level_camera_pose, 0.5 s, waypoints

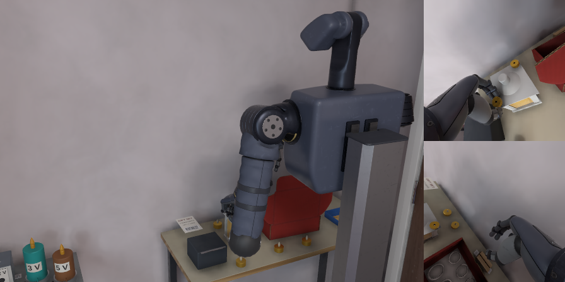R 259 681 1631, 0 100 0, -72 0 70, 29, tips 15 25 125, 24 69 126, 6 69 125, -10 40 66, -21 39 60. L 94 807 1410, 0 100 0, 51 0 -86, 25, tips 15 -27 124, 24 -67 125, 7 -67 125, -10 -40 66, -21 -39 60. Camera 1721, 0 33 95, 100 0 0
R565670658500600500428500570029t500500500i500500500m500500500r500500500l500500500 L524702603500600500551500414025t500500500i500500500m500500500r500500500l500500500

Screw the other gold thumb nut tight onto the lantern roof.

R564670658500600500428500570029 L523702603500600500551500414004t500491498i499505499m500507498r500500499l500499499
